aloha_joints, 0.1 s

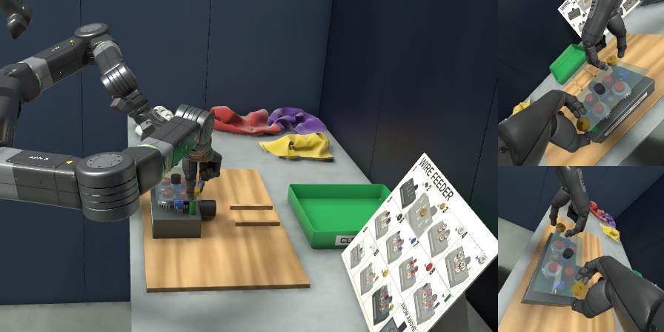R joints 107 37 -90 98 104 -57 -11, 514 -47 122, 0 0 -100, 34 94 0, 33, tips 15 22 125, 24 71 126, 6 71 125, -10 40 66, -21 39 59. L joints 121 46 -101 130 69 -72 75, 446 114 122, 0 0 -100, -97 23 0, 34, tips 15 -22 125, 24 -71 126, 7 -72 125, -10 -41 66, -22 -39 60. Torso joints 185. Base. Camera 340 -1445 762, 19 91 -38, 98 -18 8
[2.110, 0.811, -1.762, 2.264, 1.200, -1.265, 1.317, 0.36, 0.015, -0.022, 0.125, 0.024, -0.071, 0.126, 0.007, -0.072, 0.125, -0.010, -0.041, 0.066, -0.022, -0.039, 0.060, 1.872, 0.648, -1.571, 1.705, 1.812, -1.001, -0.193, 0.35, 0.015, 0.022, 0.125, 0.024, 0.071, 0.126, 0.006, 0.071, 0.125, -0.010, 0.040, 0.066, -0.021, 0.039, 0.059, 0.185, 0.000, 0.000, 0.000]

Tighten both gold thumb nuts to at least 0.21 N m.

[2.108, 0.816, -1.763, 2.265, 1.197, -1.264, 1.314, 0.36, 0.015, -0.022, 0.125, 0.024, -0.071, 0.126, 0.007, -0.071, 0.125, -0.010, -0.040, 0.065, -0.021, -0.039, 0.060, 1.872, 0.648, -1.571, 1.705, 1.811, -1.001, -0.192, 0.35, 0.015, 0.023, 0.125, 0.024, 0.071, 0.126, 0.006, 0.071, 0.125, -0.010, 0.040, 0.066, -0.021, 0.039, 0.059, 0.185, 0.000, 0.000, 0.000]
